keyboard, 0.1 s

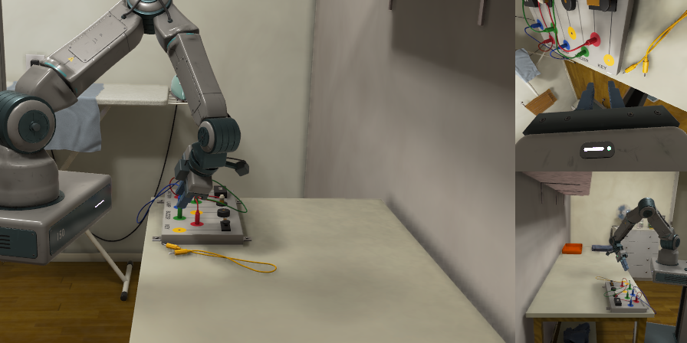R -150 483 1487, -38 77 52, 16 61 -78, 25. Camera 605, 1 27 96, 100 -4 0

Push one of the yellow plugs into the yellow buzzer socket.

> d1 f3 s3 k2 e2 j3
